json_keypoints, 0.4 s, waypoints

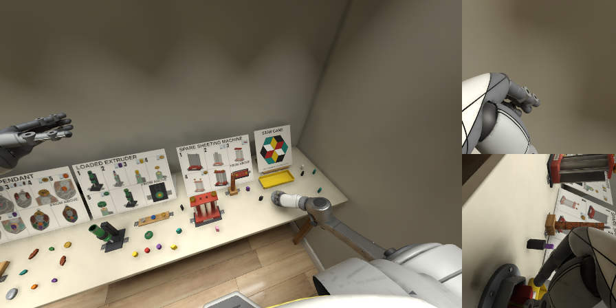R 502 -431 51, 72 -24 -65, 33 95 2, 9, tips 16 33 134, 16 69 135, 7 47 80, -11 44 71. L 598 288 586, 44 -90 -1, -89 -44 12, 104, tips 9 10 133, 25 -112 135, 7 -113 135, -11 -113 131. Base. Camera 133 -25 800, 71 -23 -67, -30 -95 0
{"right": {"points": [415.2, -402.4, 128.9, 497.2, -444.6, 50.7, 506.6, -417.4, 51.2], "thumb": [15.6, 32.7, 134.3], "index": [16.4, 68.8, 135.1], "middle": [7.0, 46.5, 79.8], "ring": [-10.9, 43.7, 70.9]}, "left": {"points": [545.3, 395.9, 587.3, 542.8, 261.1, 593.9, 653.1, 315.1, 578.8], "thumb": [8.8, 9.9, 133.1], "index": [24.9, -112.5, 134.8], "middle": [6.5, -112.5, 135.3], "ring": [-11.4, -113.2, 131.3]}, "base": [0.0, 0.0, 0.000]}

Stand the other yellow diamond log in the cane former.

{"right": {"points": [413.0, -249.7, 165.2, 478.2, -302.6, 78.3, 492.7, -277.5, 78.7], "thumb": [15.1, 32.6, 134.3], "index": [16.3, 68.8, 135.0], "middle": [6.9, 46.6, 79.6], "ring": [-10.9, 43.6, 70.7]}, "left": {"points": [545.2, 395.8, 587.4, 542.7, 260.9, 594.0, 653.0, 314.9, 579.0]}, "base": [0.1, 0.1, 0.000]}
